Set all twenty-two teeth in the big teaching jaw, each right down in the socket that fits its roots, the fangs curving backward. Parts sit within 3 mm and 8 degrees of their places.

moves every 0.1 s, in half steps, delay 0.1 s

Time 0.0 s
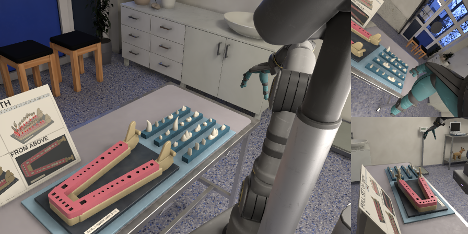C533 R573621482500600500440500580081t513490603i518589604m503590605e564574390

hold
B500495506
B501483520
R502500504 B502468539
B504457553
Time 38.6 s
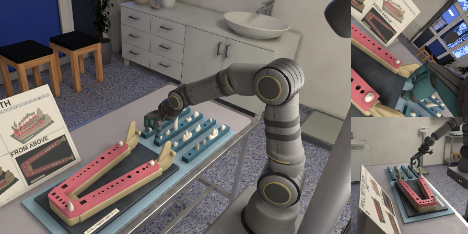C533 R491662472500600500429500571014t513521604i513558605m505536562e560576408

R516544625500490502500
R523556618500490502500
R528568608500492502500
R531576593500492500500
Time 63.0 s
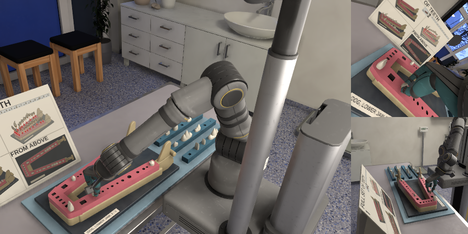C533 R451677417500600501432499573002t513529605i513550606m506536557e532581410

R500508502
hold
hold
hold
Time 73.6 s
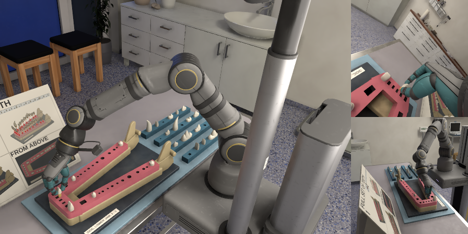C533 R428671411500600500436500423003t513527604i513548606m506537556e512587437

R503498506
hold
hold
hold
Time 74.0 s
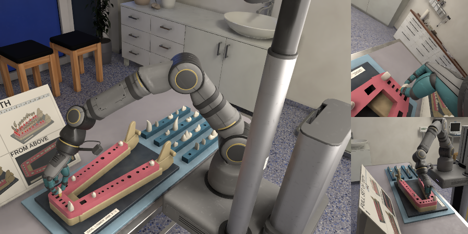C533 R428671411500600500436500423003t513527604i513548606m506537557e512587437

hold
R500502502
R498506500
R498510500500498498500
R498512500
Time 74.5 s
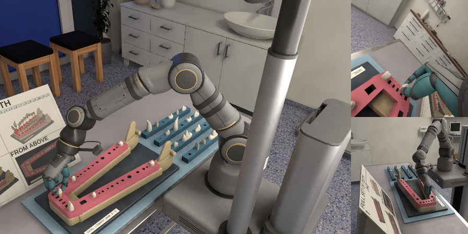C533 R428672411500600500436500423003t513527604i513548606m506537557e512587437

R500514500
R502514502
R502514502
R502514502
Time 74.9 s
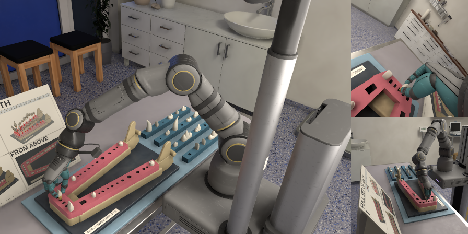C533 R428674411501600500437500423003t513527604i513548606m506537557e510589437

R500514502
R500514502
R500514502
R500514502
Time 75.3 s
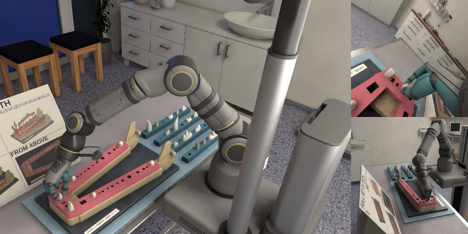C533 R428677411501600500437501423003t513527604i513548606m506537557e509589437

R500514502
R500510502
hold
R502500502
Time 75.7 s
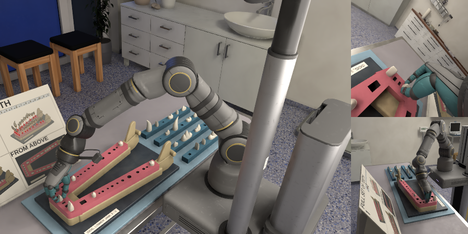C533 R428679411501600500437501423003t513527604i513548606m506537557e508590438

hold
hold
R500498502t500504499
Rt500502500i500498500
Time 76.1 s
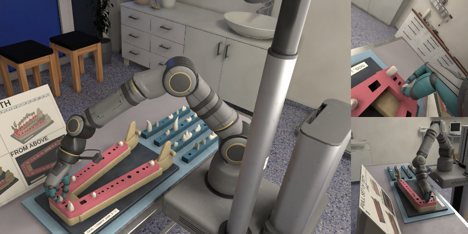C533 R428679411501600500437500423003t513527604i513548606m506537557e508590438

R500496502t500499500i500501500
Rt500499500
Rt500498500i500502500
R502492502t500498500i499503500
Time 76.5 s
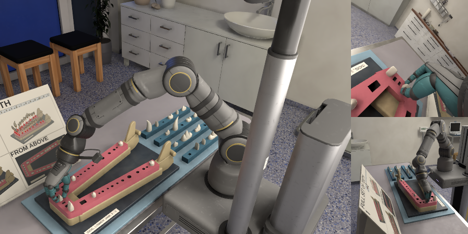C533 R428679411501600500437500423005t513526604i513550606m506537557e508590438

R502476502t500496500i499504500
R503458506498504500500t500495500i500507499m500500502
R506440532500516500500t500497500
R511430563500532500500
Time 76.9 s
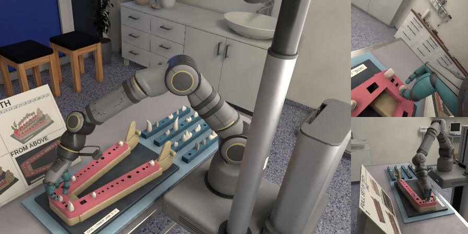C533 R428675411501600500436500423012t513522604i513554605m506537558e510589437

R520436604500552500500m499500502
R527448636500568500500
R536462655500580500500
R540472662500584500500m500500502
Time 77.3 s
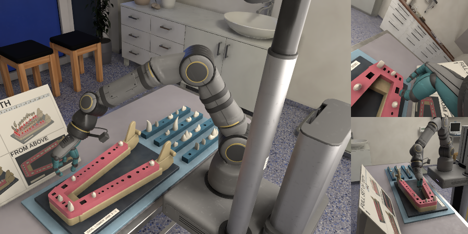C533 R431665428500600500416500446014t513521604i513558605m505537560e519582438

R546478662500586500500
R551484663500588500500
R556488661500590500500m500500501
R562492660502590500500
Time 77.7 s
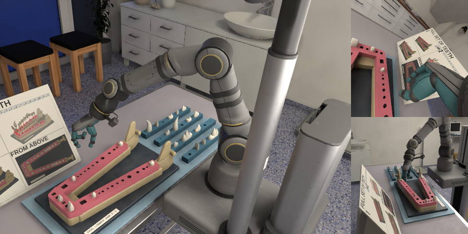C533 R439661455500600499400500492014t513521604i513558605m505537561e529577439

R568496657502590500500
R572500655502590498500
R578502652500592498500e500500486
R581504650500592500500
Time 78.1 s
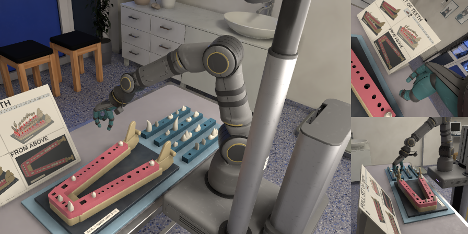C533 R450660480500600499409500542014t513521604i513558605m505537562e535575439

R587506645502592500500
R591508645502590498500
R597510642502590498500
R600512640502590498500
